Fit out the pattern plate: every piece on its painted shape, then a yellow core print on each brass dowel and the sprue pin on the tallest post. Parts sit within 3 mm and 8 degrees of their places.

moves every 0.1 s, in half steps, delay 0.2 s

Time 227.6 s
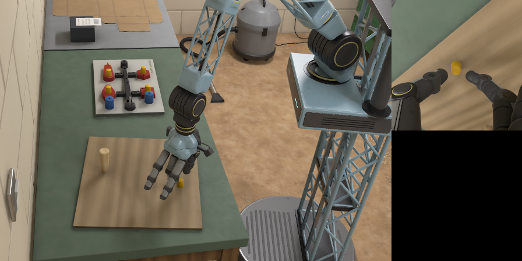C538 R512780553500600501440500420032t500472676i530622659m500527678r470624657e549610593

hold
R500504500
R500510500
R500516500
R500520500
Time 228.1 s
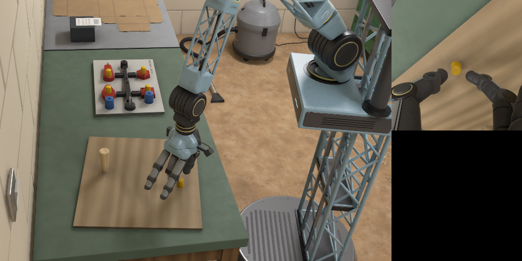C538 R512781553500600500440500420032t500472676i530622659m500527678r470624657e549610593

R502522502
R502520500t500501500i500502498m500498500
R502516500
R500510500t500503500i500500499m500495499r500496504
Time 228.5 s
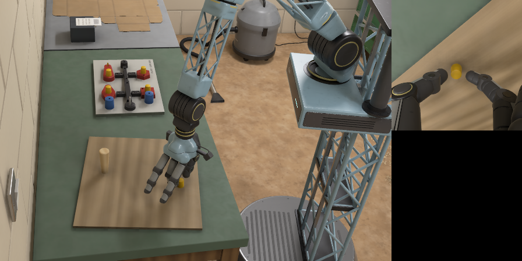C538 R512785553500600500440500420032t500472676i530622659m500527678r470624657e547612591

Ri500503497m500498500r500501500
Ri500503497m500497499r500500501
Rt500502499i500502498m500496499r500497502
Rt500502500i500505495m500498500r500501499
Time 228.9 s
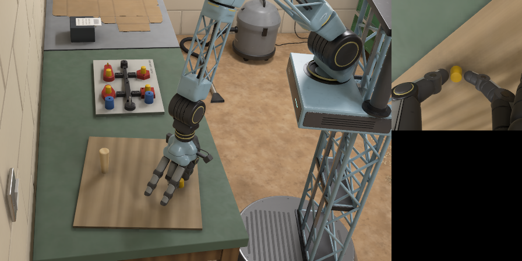C538 R512787553500600500440500420026t500474676i530619662m500523678r470624658e546614590

R500500500t500504500m500497501
Rm500497501
Rt500504501m500496501
Rt500499500i500506495m500499499
Rt500502499i500503497m500496498r500496503
